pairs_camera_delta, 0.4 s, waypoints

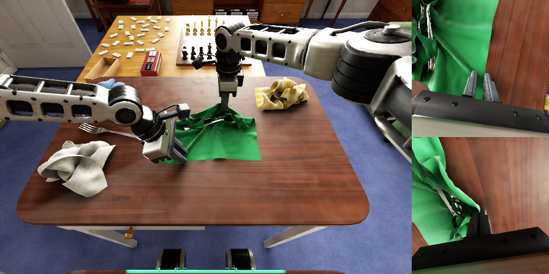R 60 -108 608, 0 62 79, 0 -79 62, 2. L -64 50 511, 43 53 73, 0 81 -58, 16. Base. Head 0 54. Camera 1260, 0 -58 -81

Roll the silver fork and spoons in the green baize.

R: position x=+2 y=-2 z=+11 rotation rx=+4.3 ry=-0.3 rz=+0.2 grip=+2 | L: position x=+0 y=+2 z=+2 rotation rx=-0.2 ry=-0.6 rz=+0.4 | base forward=+0 left=+0 turn_left=+0.0 | head pan=+0.1 tilt=+0.1
